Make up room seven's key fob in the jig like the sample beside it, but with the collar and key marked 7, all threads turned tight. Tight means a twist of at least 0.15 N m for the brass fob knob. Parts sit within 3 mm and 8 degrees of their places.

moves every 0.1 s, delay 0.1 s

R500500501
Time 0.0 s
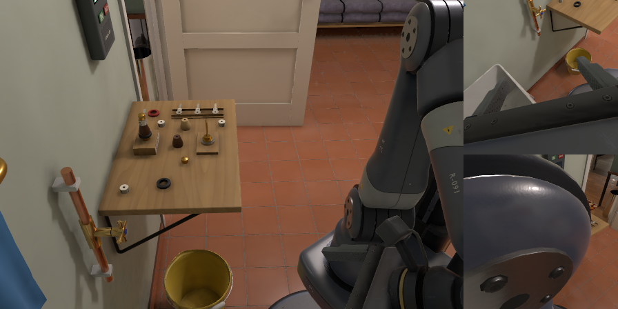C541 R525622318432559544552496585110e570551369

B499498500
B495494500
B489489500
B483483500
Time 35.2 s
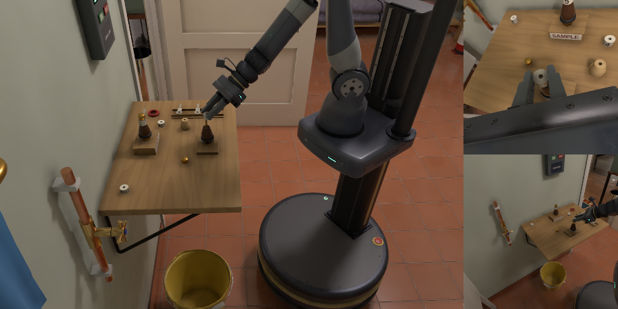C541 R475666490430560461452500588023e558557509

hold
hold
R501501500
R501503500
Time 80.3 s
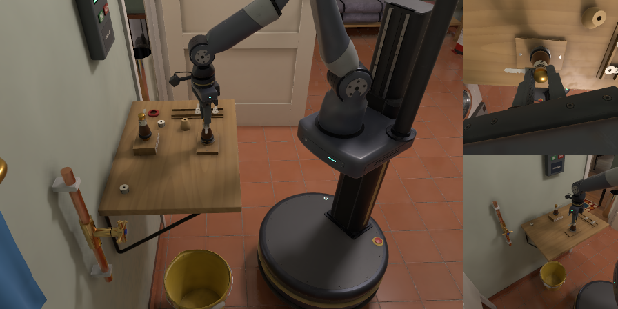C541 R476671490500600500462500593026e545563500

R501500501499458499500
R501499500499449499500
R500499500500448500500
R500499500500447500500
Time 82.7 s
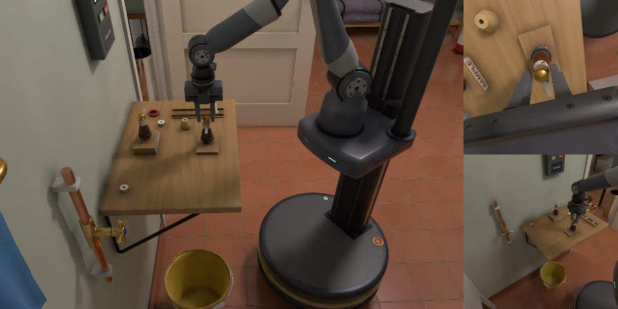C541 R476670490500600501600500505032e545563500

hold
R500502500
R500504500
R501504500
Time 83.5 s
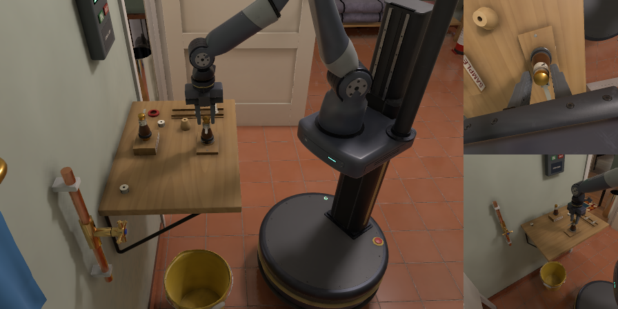C541 R476672490500600501600499507032e544563500

hold
R500499500500500500500
hold
R500499500500504500500
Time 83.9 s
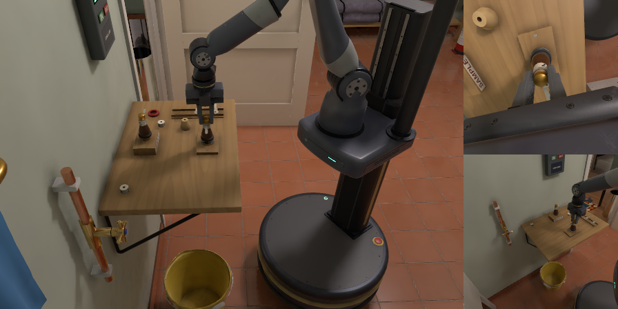C541 R476673490500600500600500507023e544563500

R500499500500522501500
R500499500500542501500
R500499500500551501500
R500499500500553501500
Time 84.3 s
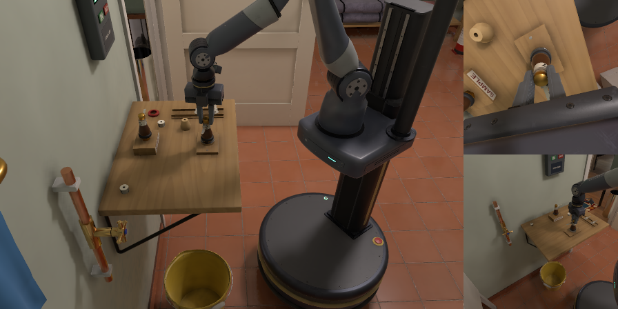C541 R477673490500600501597500475022e544563500

R500499500500552501500
R499500501500553501500
R499500501500552501500
R499500501501553501500
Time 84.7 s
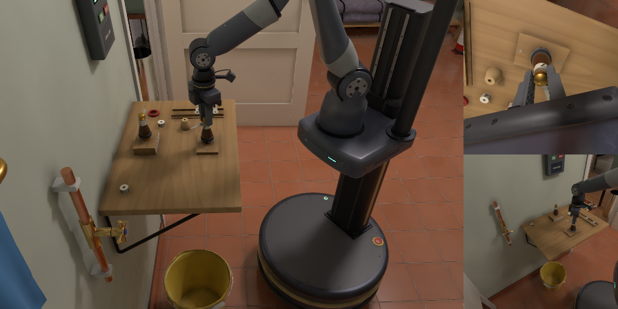C541 R477673490500600501551500414022e544563500

R499500501501553501500
R500500501501552501500
R500500501501553502500
R500500501501553501500
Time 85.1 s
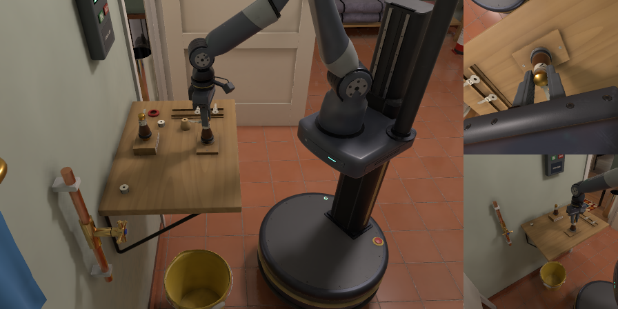C541 R477673490501600501474501403022e544563500

R500500502501553501500
R500500502501553501500
R500500502501552501500
R500500502501549501500
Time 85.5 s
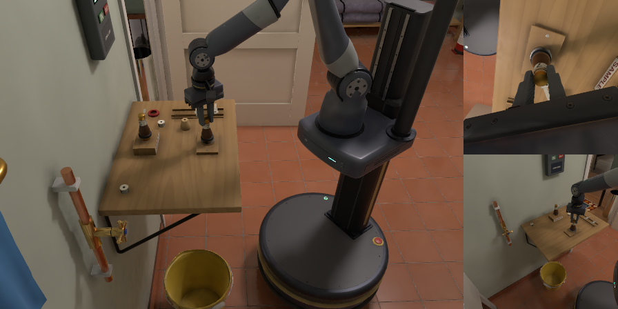C541 R476673490501600501413501451022e544563500

R500500502501531501500
R500500502501511500500
hold
hold
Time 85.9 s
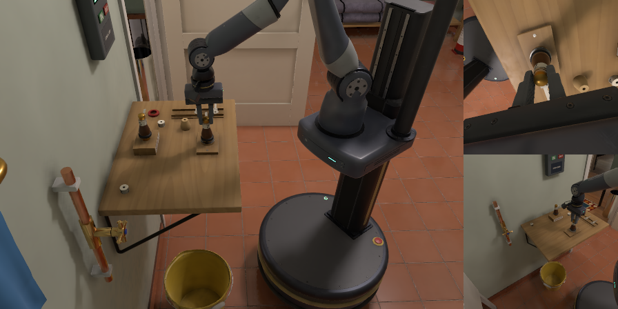C541 R476673490501600501400501496022e543563500

R501500501500500501511
hold
R501500501
hold
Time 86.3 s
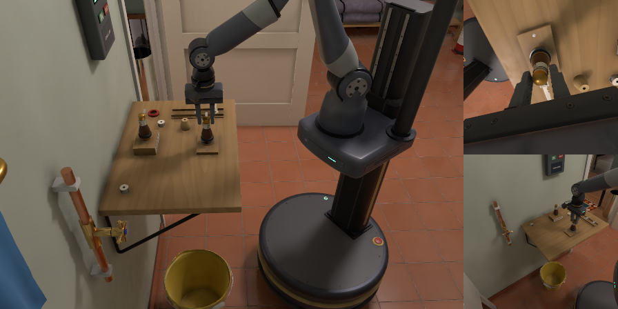C541 R476673490500600501400500496033e544563500

R501499501501498500500
R501495501500492500500
R500492500500484499500
R500494500500474499500
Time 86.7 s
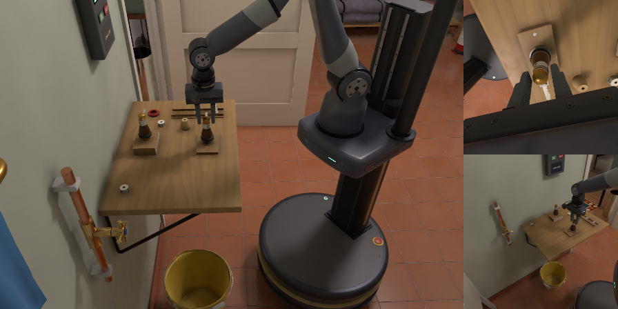C541 R476672490500600501400500491033e544563500

R500498500499465500500
R501500501499461500500
R501500501500461500500
R501500500500461499500
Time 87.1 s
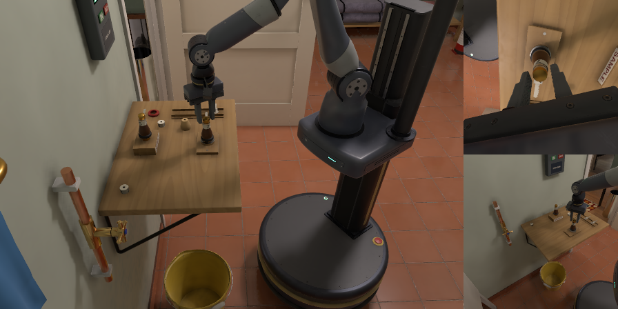C541 R476670490500600501416501445033e545563500

R501500500499463499467
R500500500499478500500
R500499500500494500500
R501499500500501500500
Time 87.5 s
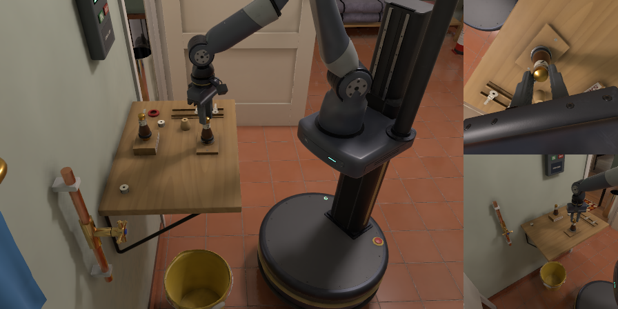C541 R476671490501600500452501412023e545563500

R501499500500505500500
R501499500500518500500
R501499500501531500500
R500499500501538501500
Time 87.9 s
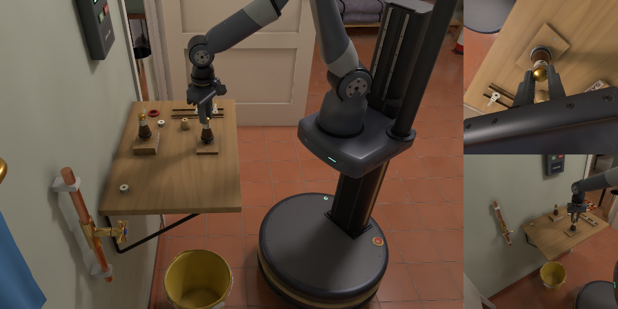C541 R476671490501600501441501419022e545563500

R500499501500538501500
R500499501500534501500
R500499501500530501500
R500499500500528501500
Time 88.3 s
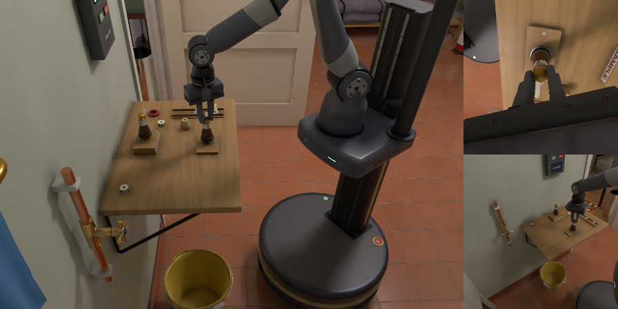C541 R476671490501600501408501461022e544563500

R500499500500527501500
R500499500501527501500
R500499500501526501500
R500499500500517500500
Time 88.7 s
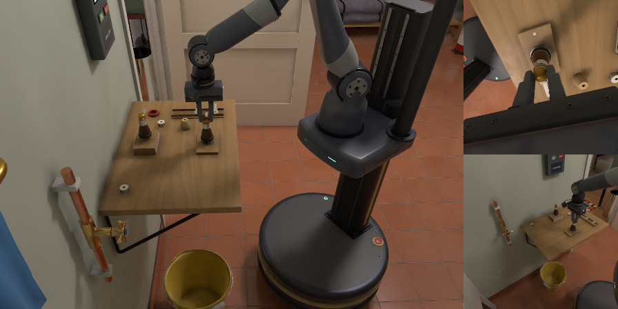C541 R476671490501600501400501502022e544563500

hold
hold
R500499500500508501500
R500499500500515501500
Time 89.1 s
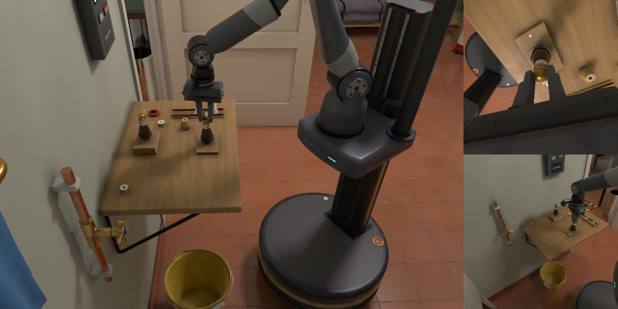C541 R476671490501600501401501516022e544563500

R500499501500511501500
hold
R500499501500501500500
hold
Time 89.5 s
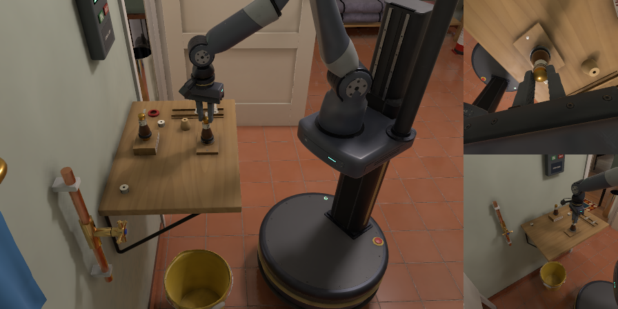C541 R476671490501600501404500530021e545563500

R501499500500501500523
hold
R500499500
hold
hold
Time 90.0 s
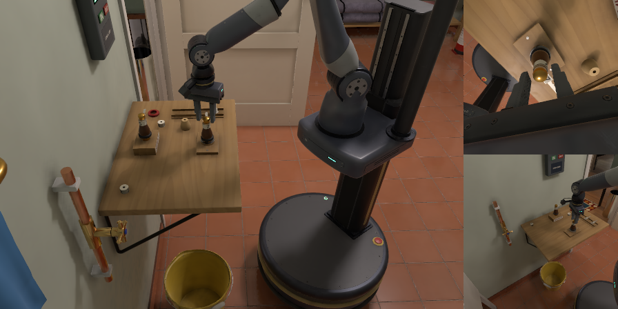C541 R476670490501600501405500530040e545563500

hold
R501499500
R501494500
R502487501
R505475501
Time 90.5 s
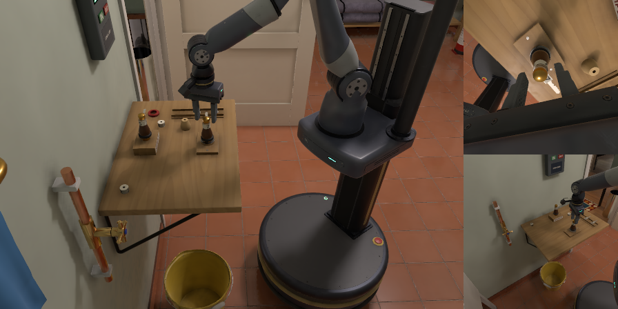C541 R476669490501600501405500530044e545562500

R511466502
R521466503
R529472505500500500533
R531481505
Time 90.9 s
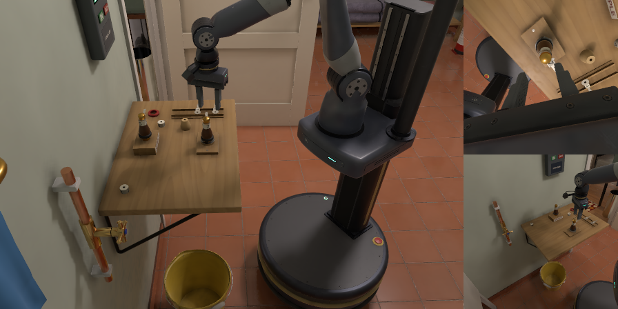C541 R481657491501600501405500530044e555558501

R527489504
R519494503
R511496502
R505498501
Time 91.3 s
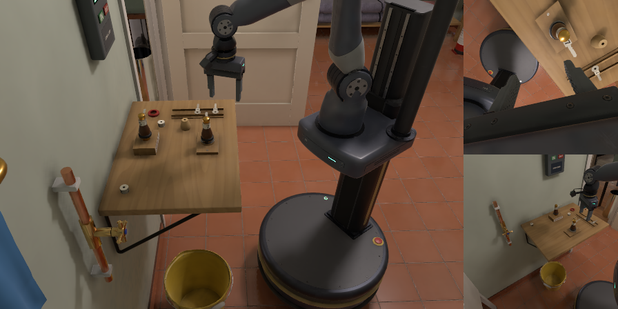C541 R493651493500600501405500530077e567554503

hold
hold
hold
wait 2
R499501500
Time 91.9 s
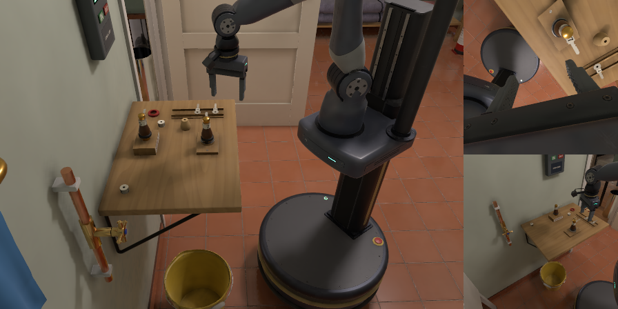C541 R494650493501600501405500530077e568554503

hold
R500500500
hold
hold
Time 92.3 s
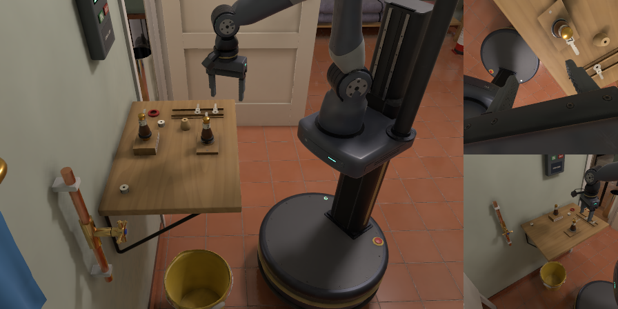C541 R493651493501600501405500530077e568554503

hold
hold
hold
hold
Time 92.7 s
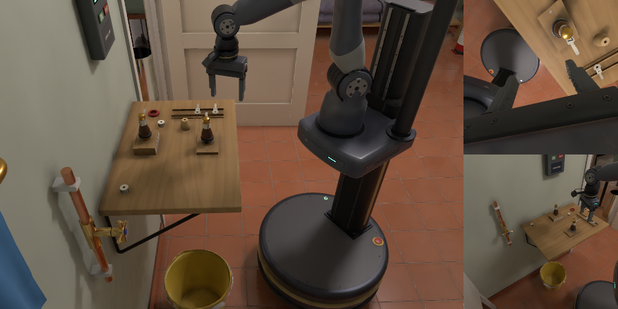C541 R494651493501600501405500530077e568554503

hold
hold
hold
hold
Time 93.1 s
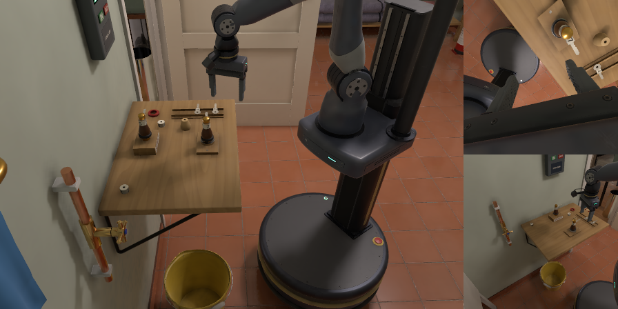C541 R494651493501600501405500530077e568554503

done
